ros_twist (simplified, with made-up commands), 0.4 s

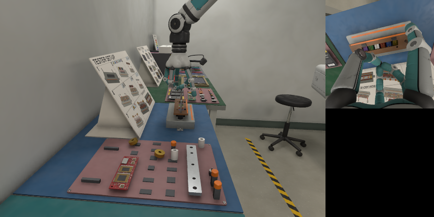R 628 -76 122, -1 0 -100, 74 67 -1, 6, tips 0 -10 133, 89 -29 145, 7 9 133, -7 9 133, -89 -29 145. Camera 358 720 322, 37 -87 -32, -92 -40 2

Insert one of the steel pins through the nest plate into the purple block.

twist: {linear: {x: 0.036, y: -0.114, z: -0.105}, angular: {x: 0.01, y: -0.01, z: 0.35}}
gripper: {position: 0.000}
thumb: {thumb_x: 0.000, thumb_y: 0.000, thumb_z: 0.000}
index: {index_x: 0.000, index_y: 0.000, index_z: 0.000}
middle: {middle_x: 0.000, middle_y: 0.000, middle_z: 0.000}
ring: {ring_x: 0.000, ring_y: 0.000, ring_z: 0.000}
little: {little_x: 0.000, little_y: 0.000, little_z: 0.000}
